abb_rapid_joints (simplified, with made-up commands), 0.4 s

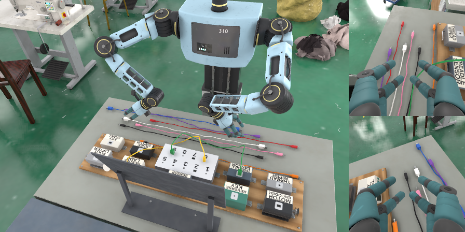R joints 74 58 -132 122 -136 97 103, 259 -388 112, -5 -70 -71, -95 25 -18, 43, tips 18 -29 130, 19 30 131, -19 12 131, -19 -12 131. L joints 69 13 -120 108 -105 103 117, 236 150 115, -11 65 -76, 98 18 1, 44, tips 19 30 131, 19 -30 131, -19 -14 131, -19 14 131. Torso joints 863. Base. Camera 1119 225 1085, -65 -29 -70, -33 94 -7
T_ROB_R: MoveAbsJ [74.5,58.2,-131.6,122.5,-136.0,97.4,102.6], v10, fine, tool0;
T_ROB_R: g_MoveTo 43.2;
T_ROB_R: Set_thumb [18.4,-29.5,130.4];
T_ROB_R: Set_index [18.6,29.9,131.1];
T_ROB_R: Set_middle [-18.6,12.4,131.1];
T_ROB_R: Set_ring [-18.6,-12.2,131.0];
T_ROB_L: MoveAbsJ [68.9,13.2,-120.3,108.1,-105.2,102.8,116.5], v10, fine, tool0;
T_ROB_L: g_MoveTo 44.2;
T_ROB_L: Set_thumb [18.6,30.2,131.4];
T_ROB_L: Set_index [18.6,-30.2,131.2];
T_ROB_L: Set_middle [-18.6,-14.2,131.0];
T_ROB_L: Set_ring [-18.6,14.3,131.1];
Set_torso [862.8];
Set_base [0.0,0.0,0.0];

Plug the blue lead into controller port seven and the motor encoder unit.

T_ROB_R: MoveAbsJ [62.6,48.2,-138.8,115.6,-138.6,105.7,106.4], v200, fine, tool0;
T_ROB_R: g_MoveTo 43.3;
T_ROB_R: Set_thumb [18.5,-30.1,130.7];
T_ROB_R: Set_index [18.6,30.0,131.4];
T_ROB_R: Set_middle [-18.6,12.3,130.3];
T_ROB_R: Set_ring [-18.6,-11.5,131.3];
T_ROB_L: MoveAbsJ [59.2,1.9,-128.5,94.0,-100.0,109.5,120.2], v150, fine, tool0;
T_ROB_L: g_MoveTo 43.9;
T_ROB_L: Set_index [18.6,-30.1,131.5];
T_ROB_L: Set_middle [-18.6,-14.3,131.0];
T_ROB_L: Set_ring [-18.6,14.4,130.3];
Set_torso [864.2];
Set_base [0.0,-0.1,0.0];
